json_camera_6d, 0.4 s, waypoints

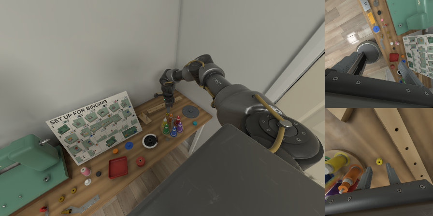R 39 10 921, 0 69 72, -14 -72 68, 37. L -425 178 192, 0 68 73, -1 -73 68, 110. Base. Camera 743, 0 -68 -73
{"right": {"position": [0.039, 0.010, 0.921], "rotation": [-0.990, 0.103, -0.097, -0.142, -0.717, 0.683], "gripper": 0.037}, "left": {"position": [-0.425, 0.178, 0.192], "rotation": [-1.000, 0.007, -0.008, -0.011, -0.733, 0.680], "gripper": 0.110}, "base": [0.000, 0.000, 0.000]}

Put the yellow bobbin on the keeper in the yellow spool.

{"right": {"position": [0.039, 0.042, 0.957], "rotation": [-0.990, 0.102, -0.098, -0.141, -0.723, 0.676], "gripper": 0.037}, "left": {"position": [-0.424, 0.178, 0.191], "rotation": [-1.000, 0.007, -0.008, -0.011, -0.733, 0.680], "gripper": 0.110}, "base": [0.000, 0.000, 0.000]}
